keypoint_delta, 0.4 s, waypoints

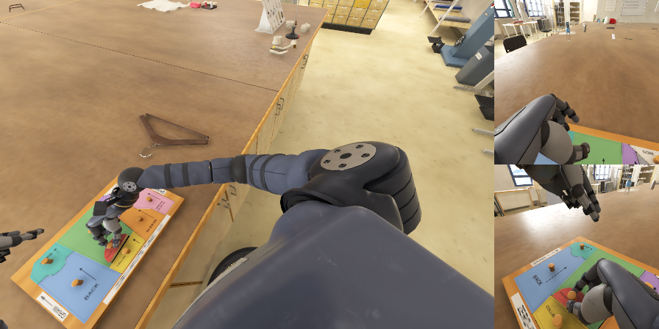R -410 542 85, 3 78 -62, -100 0 -5, 3, tips 15 32 124, 16 56 126, 7 45 63, -10 43 56, -22 41 51. L -543 425 88, -6 81 59, 100 0 9, 24, tips 15 -20 124, 15 -74 126, 7 -43 74, -10 -41 66, -21 -39 59. Base. Camera 594, 0 82 57, 100 0 0

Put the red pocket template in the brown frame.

R499503501493499498502499499t501512497i502488496m500500500r500500500l500500500 L500500500505500500496500500t500500500m500500500l499500500 B500500500
